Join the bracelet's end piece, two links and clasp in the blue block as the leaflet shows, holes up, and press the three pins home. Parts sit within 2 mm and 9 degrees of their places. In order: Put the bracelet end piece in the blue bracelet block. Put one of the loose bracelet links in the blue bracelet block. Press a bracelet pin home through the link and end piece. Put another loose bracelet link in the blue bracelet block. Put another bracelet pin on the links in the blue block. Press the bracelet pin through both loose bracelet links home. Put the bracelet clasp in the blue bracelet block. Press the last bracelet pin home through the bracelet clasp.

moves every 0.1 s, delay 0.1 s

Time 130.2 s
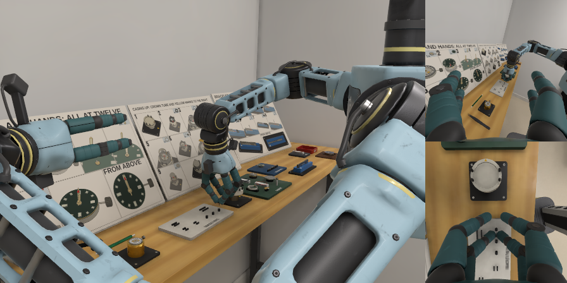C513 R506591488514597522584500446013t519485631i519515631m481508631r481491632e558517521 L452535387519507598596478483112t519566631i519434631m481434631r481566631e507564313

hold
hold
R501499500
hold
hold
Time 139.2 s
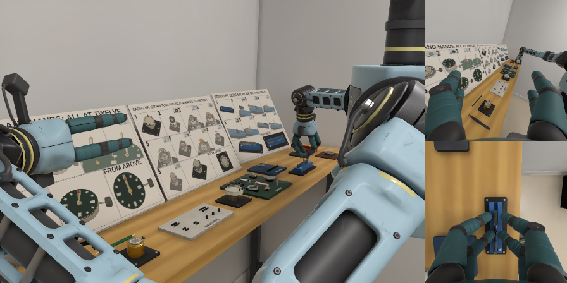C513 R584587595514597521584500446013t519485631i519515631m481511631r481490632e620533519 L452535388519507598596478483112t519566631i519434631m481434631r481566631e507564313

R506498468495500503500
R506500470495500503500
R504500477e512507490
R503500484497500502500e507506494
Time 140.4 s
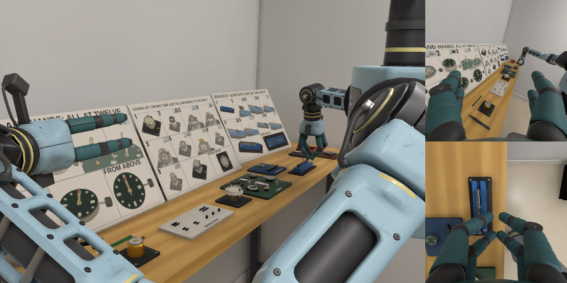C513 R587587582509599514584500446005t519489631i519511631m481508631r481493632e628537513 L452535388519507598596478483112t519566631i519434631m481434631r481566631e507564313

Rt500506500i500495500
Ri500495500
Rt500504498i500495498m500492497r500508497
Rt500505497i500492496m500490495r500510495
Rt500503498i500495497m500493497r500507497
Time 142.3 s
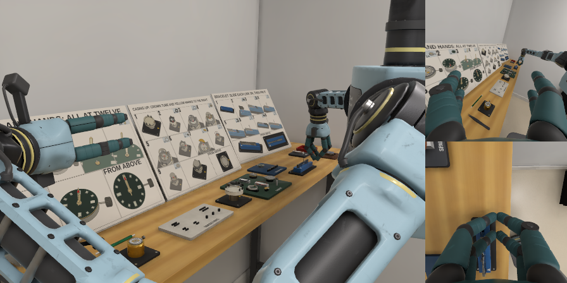C513 R596593604509599513584500445000t519495631i519508631m481506631r481494631e611530523 L452535388519507598596478483112t519566631i519434631m481434631r481566631e507564313

R488501507
R492500501
R496499498
R498499496r500504498
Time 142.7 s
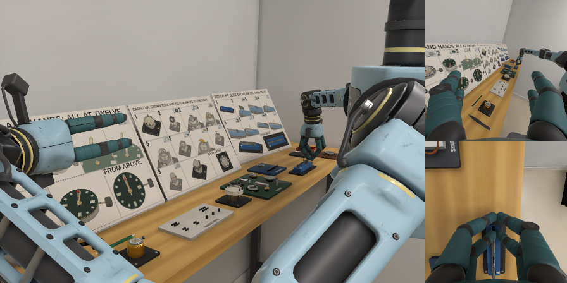C513 R593594606509599514584500445000t519495631i519507631m481506631r481494631e607529525 L452535388519507598596478483112t519566631i519434631m481434631r481566631e507564313

Rm500496498
hold
hold
hold
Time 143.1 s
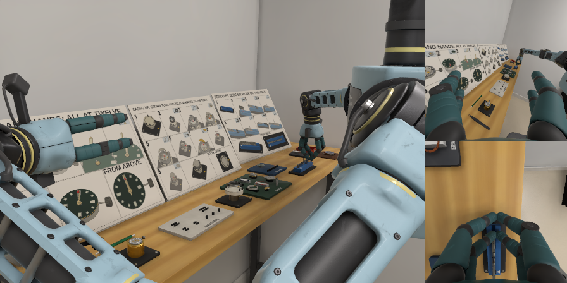C513 R592594606509599514584500445000t519495631i519507631m481507631r481494631e608529524 L452535388519507598596478483112t519566631i519434631m481434631r481566631e507564313

Rr500504498
hold
hold
hold
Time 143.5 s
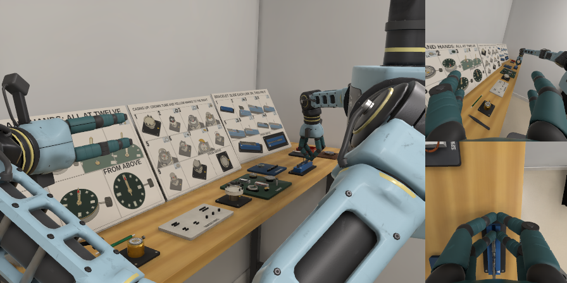C513 R592594606509599514584500445000t519495631i519507631m481507631r481494631e608529524 L452535388519507598596478483112t519566631i519434631m481434631r481566631e507564313

R500499498501500500500t500501499i500497498
R500499498503500501500
R501499497504500502500e513510495
R501498497505501503500t500502499r500503498
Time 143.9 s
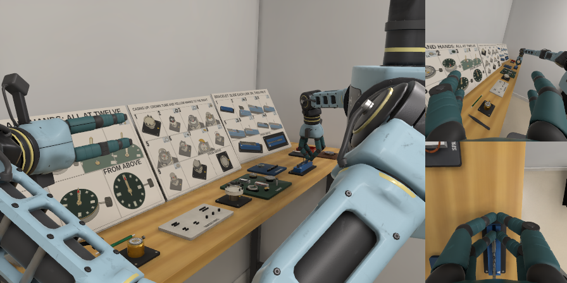C513 R592594606509598517584502445000t519494631i519507630m481507631r481494631e610530523 L452535388519507598596478483112t519566631i519434631m481434631r481566631e507564313

R501499497505501503500
R501499497506501503500
R501499497506501503500t500502499
R501498497507501504500m500497498
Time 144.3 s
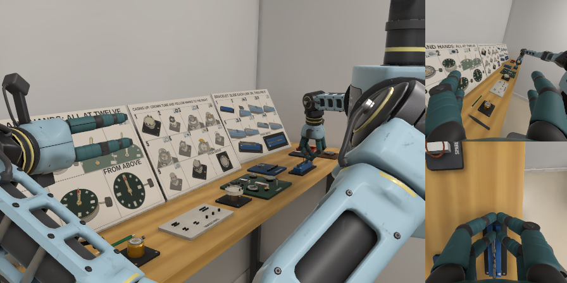C513 R592594605505597523583509444000t519494631i519508630m481506631r481493631e616534521 L452535388519507598596478483112t519566631i519434631m481434631r481566631e507564313

R501499497507500504500
R501499497506500504500
R501499497506500503500
R501499497506501503500
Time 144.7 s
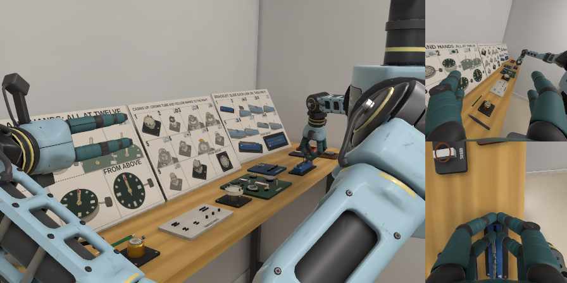C513 R593593605501595530582516445000t519494631i519508630m481506630r481493631e621536517 L452535388519507598596478483112t519566631i519434631m481434631r481566631e507564313

R501499498507501503500
R501499497506501504500
R501499497506501504500
R501499497506501504500
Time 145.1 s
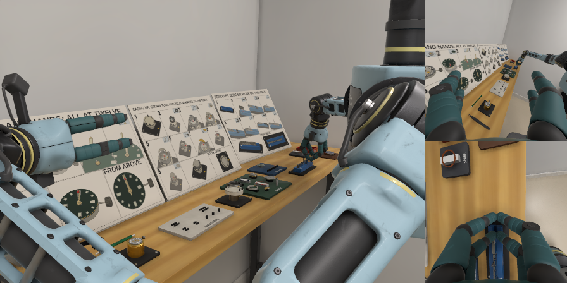C513 R593593605498593537580524445000t519494631i519508630m481506630r481493630e625538514 L452535388519507598596478483112t519566631i519434631m481434631r481566631e507564313

R501499498507501503500
R501499497507501503500
R500499497506500503500
R501499497506500504500
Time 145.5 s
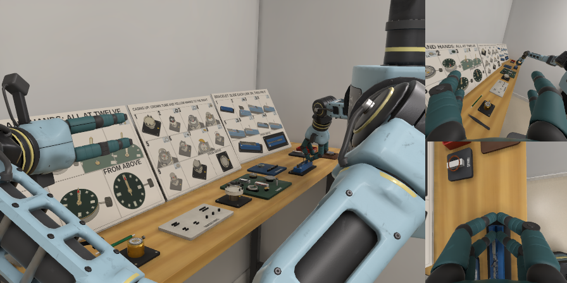C513 R593593604495589545579531447000t519494631i519508630m481506630r481493630e629540511 L452535388519507598596478483112t519566631i519434631m481434631r481566631e507564313

R501499498506500504500
R501499498507501504500i500496499
R501499497507501503500
R500499497506501503500
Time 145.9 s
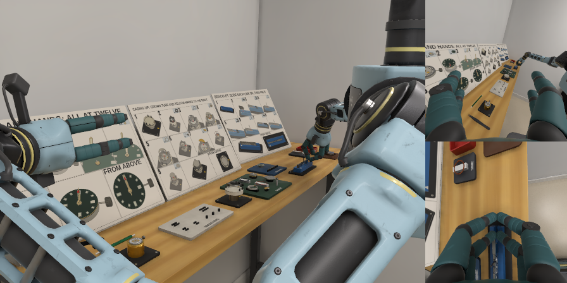C513 R593593604491585551577538449000t519494631i519507631m481506630r481493630e632542508 L452535388519507598596478483112t519566631i519434631m481434631r481566631e507564313

R501499497505501503500
R501500498505500503500
R501500498504500502500
R501499498503500502500
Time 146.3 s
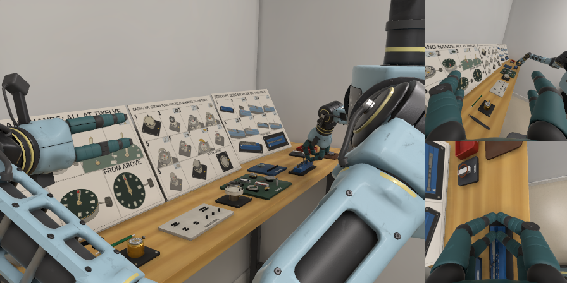C513 R593593604489582556575543450000t519494631i519507631m481506630r481493630e634543506 L452535388519507598596478483112t519566631i519434631m481434631r481566631e507564313

R500499498502500501500
hold
hold
R501499499
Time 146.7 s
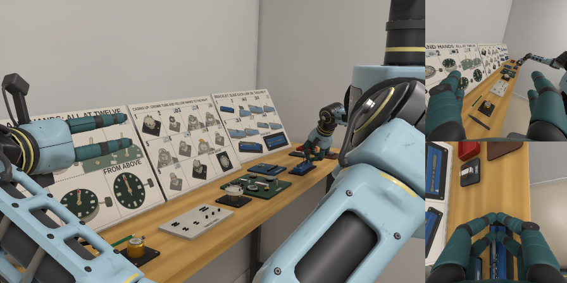C513 R593593604488581558575545451000t519494631i519507631m481506630r481493630e635544504 L452535388519507598596478483112t519566631i519434631m481434631r481566631e507564313

hold
hold
R500499499499500500500i500497498
R500499499497499499500
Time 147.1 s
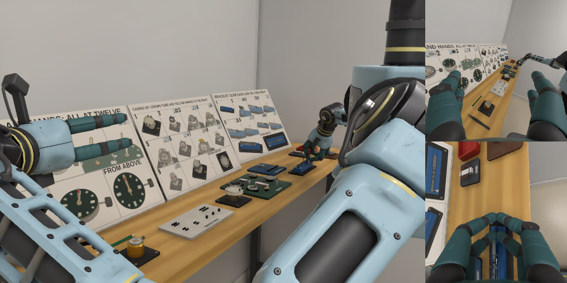C513 R593593604488581557575545451000t519494631i519507631m481506630r481493630e635544505 L452535388519507598596478483112t519566631i519434631m481434631r481566631e507564313

R500498499495499498500
R500498499494498497500e493497509
R499497499493498497500
R499497499492498497500
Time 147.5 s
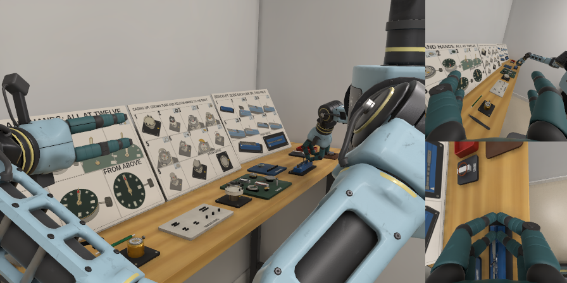C513 R593593604490585552577540450000t519494631i519508630m481506630r481493630e633542507 L452535388519507598596478483112t519566631i519434631m481434631r481566631e507564313

R499497499492498498500
R499498498492498498500
R498499498492498498500
R499499498492499497500
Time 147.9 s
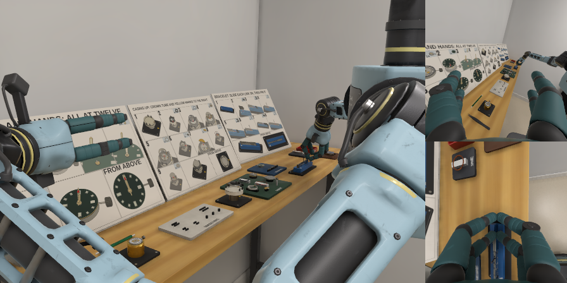C513 R592593604491590543579533448000t519494631i519508630m481506630r481493630e629540511 L452535388519507598596478483112t519566631i519434631m481434631r481566631e507564313

R499499499491499497500
R498499498491499498500
R498500498491498498500
R498500498492499498500
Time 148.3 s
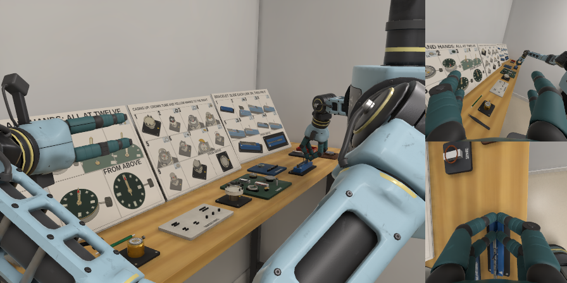C513 R591593603493594533581525447000t519494631i519508630m481506630r481493630e625538515 L452535388519507598596478483112t519566631i519434631m481434631r481566631e507564313

R498500498492499498500
R498500498492499498500m500496499r500506498
R498500498491499498500
R498500498491499498500
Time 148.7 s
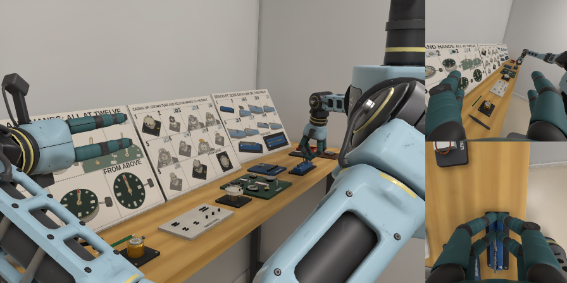C513 R591593603495597523582517446000t519494631i519508630m481506630r481493630e620535518 L452535388519507598596478483112t519566631i519434631m481434631r481566631e507564313

R497500498491499498500
R498500498492498498500
R498501497493499498500
R498501497493499499500
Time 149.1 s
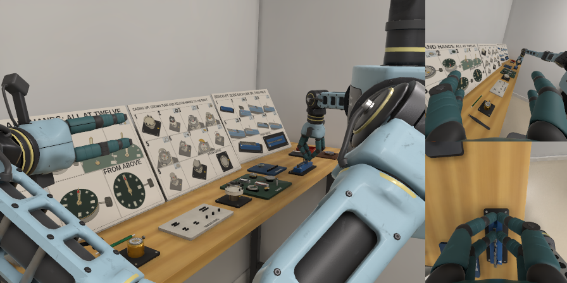C513 R590593602497599513583510446000t519494631i519508630m481507631r481494630e614532522 L452535388519507598596478483112t519566631i519434631m481434631r481566631e507564313

R498501497494500499500m500496498r500504499
R498501498494500499500
R498501498494500499500
R498501498494499500500
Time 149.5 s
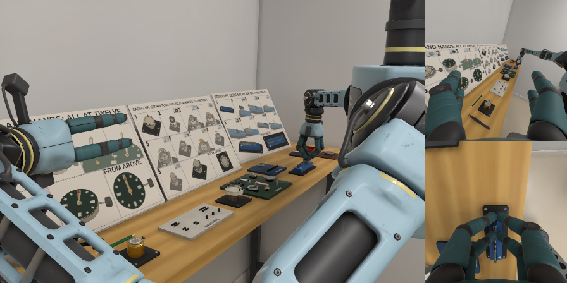C513 R589593601498600505583505445000t519494631i519508630m481507630r481494630e608530524 L452535388519507598596478483112t519566631i519434631m481434631r481566631e507564313

R498502497494499500500m500497498r500502499
R498501498495500500500i500496499
R498501498495500500500r500501499
R498501498496500500500
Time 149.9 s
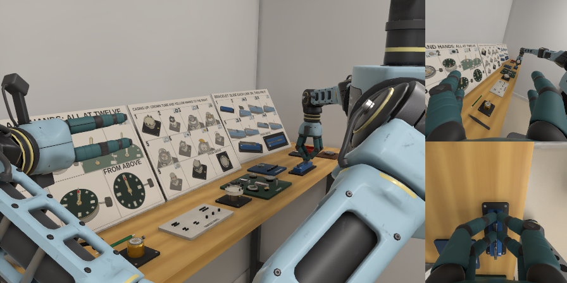C513 R588593600497600498584501445000t519494631i519507630m481507630r481495630e600527526 L452535388519507598596478483112t519566631i519434631m481434631r481566631e507564313

R498500497
R498500497498500500500
R499500496499500501500m500497499
R499500496499500501500
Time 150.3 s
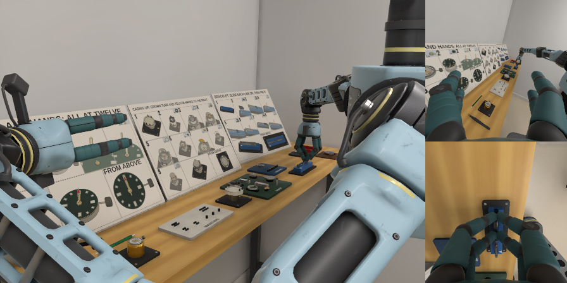C513 R587594600497600495584500445000t519494631i519507631m481507630r481494630e596527527 L452535388519507598596478483112t519566631i519434631m481434631r481566631e507564313

R498500496499500502500
R499500496498500501500
R499500496498500501500
Rm500496499r500504499
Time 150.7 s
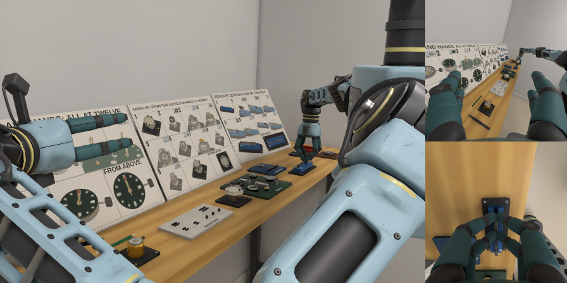C513 R586594599496600493584500445000t519494631i519507631m481507630r481494630e595527527 L452535388519507598596478483112t519566631i519434631m481434631r481566631e507564313

R499499497m500497499r500502499
Rt500505498i500491496m500492497r500508497
Rt500507497i500490495m500490496r500510496
Rt500508497i500488495m500488495r500513495
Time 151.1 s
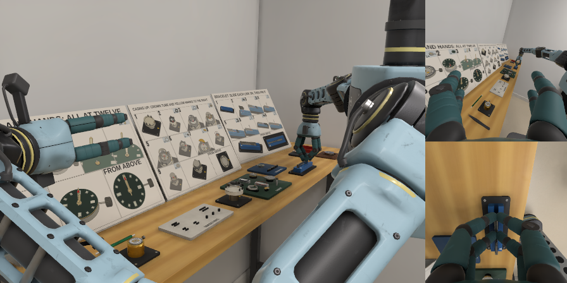C513 R586594599495600493584500445000t519495630i519507630m481506630r481494630e595527527 L452535388519507598596478483112t519566631i519434631m481434631r481566631e507564313

Rt500505498i500493497m500491497r500510497
Rt500506498i500491497m500490497
Rt500506497i500490495m500488495r500511495
Ri500489495m500504500r500494500
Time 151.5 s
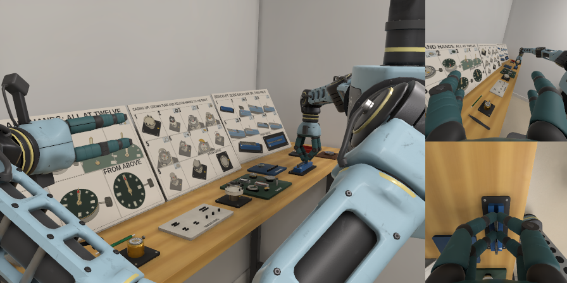C513 R586594599495600493584500445000t519495631i519507631m481506631r481495631e595527527 L452535388519507598596478483112t519566631i519434631m481434631r481566631e507564313

Rt500507497m500506500
Rr500493500
Ri500489495m500507501r500494501
Rm500502500r500498500
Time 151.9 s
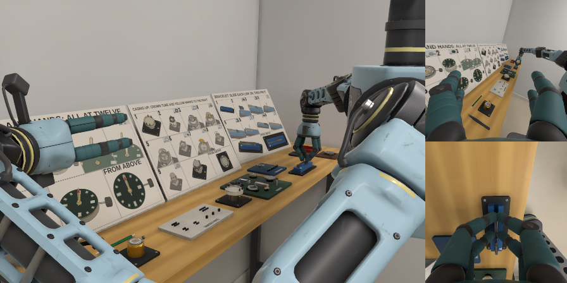C513 R586594599496600493584500445000t519495631i519507631m481512631r481488631e595527527 L452535388519507598596478483112t519566631i519434631m481434631r481566631e507564313

Rm500499500r500500501
Rm500498500r500501500
hold
Rr500501500
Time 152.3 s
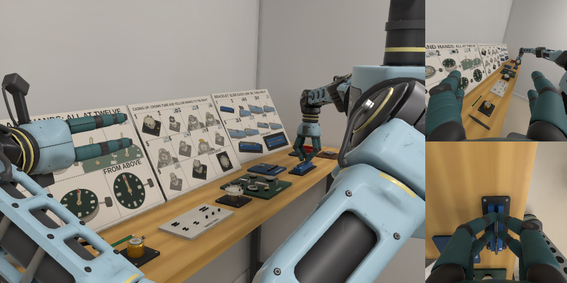C513 R586594599496600493584500445000t519495631i519507631m481511631r481488631e595527527 L452535388519507598596478483112t519566631i519434631m481434631r481566631e507564313

hold
hold
R501499497
R500498496
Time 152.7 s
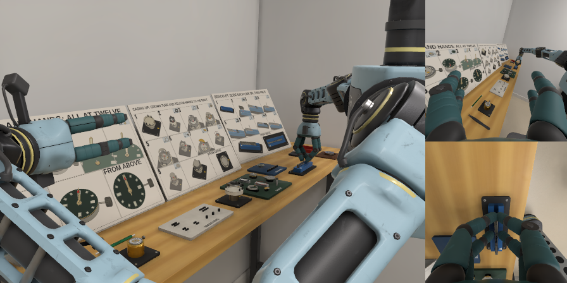C513 R586594599496600493584500445000t519495631i519507630m481511631r481489631e596527527 L452535388519507598596478483112t519566631i519434631m481434631r481566631e507564313

R498498495501500500500
R497498495501500499500
R497498494
R497498493501500500500
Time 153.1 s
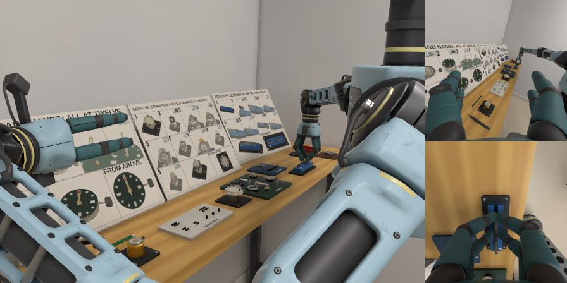C513 R586594598497600494584499445000t520495631i519507631m481511631r481489631e600527526 L452535388519507598596479483112t519566631i519434631m481434631r481566631e507564313

R496498493
R497499493
hold
hold
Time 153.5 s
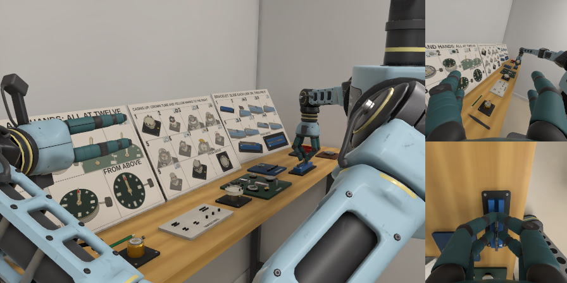C513 R584593596496600495584500445000t519495631i519507630m481511631r481489631e604528525 L452535387519507598596478483112t519566631i519434631m481434631r481566631e507564313

hold
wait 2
R500500498
R500500497
hold
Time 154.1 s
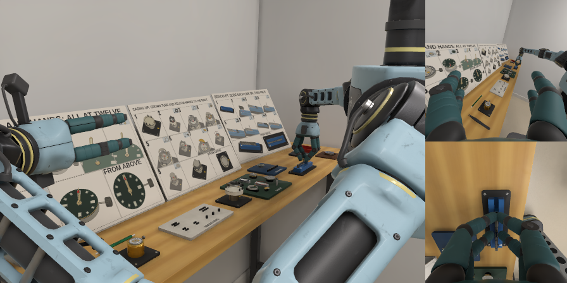C513 R584593596496600495584500445000t519495631i519507630m481511631r481489631e604528525 L452535388519507598596478483112t519566631i519434631m481434631r481566631e507564313

hold
hold
Rm500497500r500503500
hold
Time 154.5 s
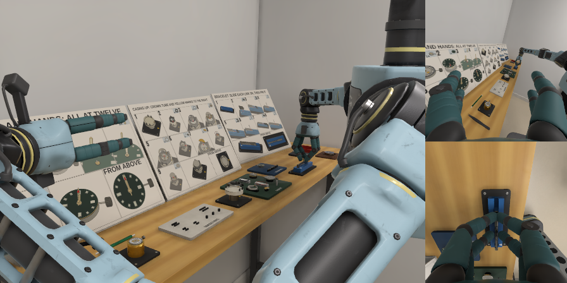C513 R584593596496600494584500445000t519495631i519507630m481511631r481489631e605529525 L452535388519507598596478483112t519566631i519434631m481434631r481566631e507564313

hold
hold
hold
hold
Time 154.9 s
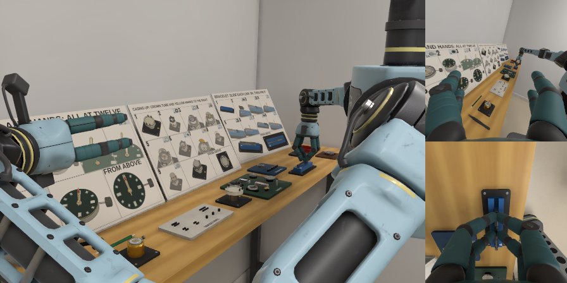C513 R584593596496600494584500445000t519495631i519507630m481509631r481491631e605529525 L452535388519507598596478483112t519566631i519434631m481434631r481566631e507564313

hold
hold
hold
hold
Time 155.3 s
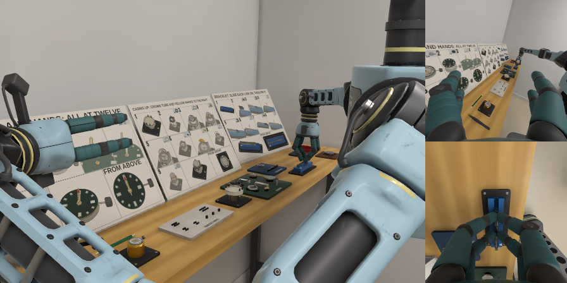C513 R584593596496600494584500445000t519495631i519507630m481509631r481491631e605529525 L452535388519507598596478483112t519566631i519434631m481434631r481566631e507564313

R501499499
R501498499
R501497499
R501495499
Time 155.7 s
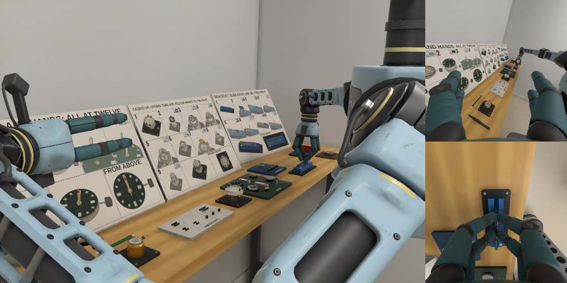C513 R584593596496600494584500445000t519495631i519507631m481509631r481491631e605529525 L452535388519507598596478483112t519566631i519434631m481434631r481566631e507564313

R501494499
R501494498
R500495498
hold
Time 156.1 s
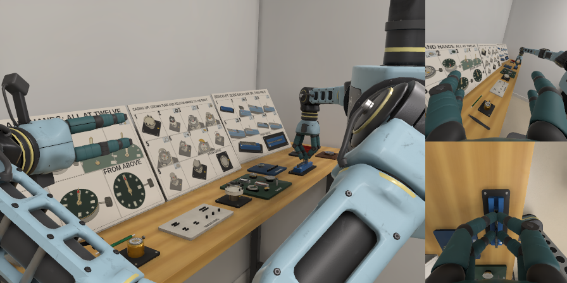C513 R584591596496600494584500445000t519495631i519507631m481509631r481491631e605529525 L452535388519507598596478483112t519566631i519434631m481434631r481566631e507564313

hold
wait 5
R502499499
R503499500
R503499501
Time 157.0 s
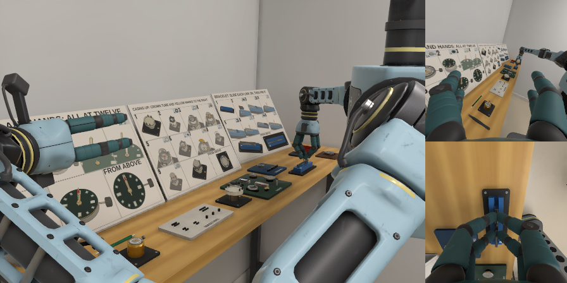C513 R585591596496600494584500445000t519495631i519507631m481509631r481491631e605528525 L452535388519507598596478483112t519566631i519434631m481434631r481566631e507564313

hold
hold
R501499499
hold
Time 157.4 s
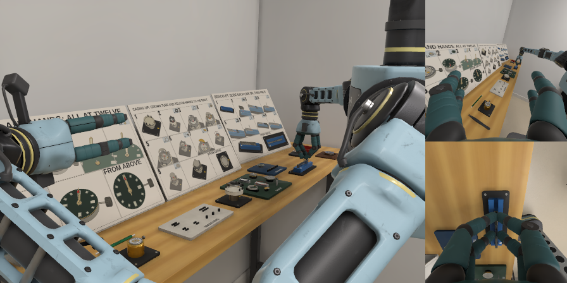C513 R585591597496600494584500445000t519495631i519507631m481509631r481491631e604528525 L452535388519507598596478483112t519566631i519434631m481434631r481566631e507564313

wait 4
R501500498
hold
R501501498
hold
R500501499
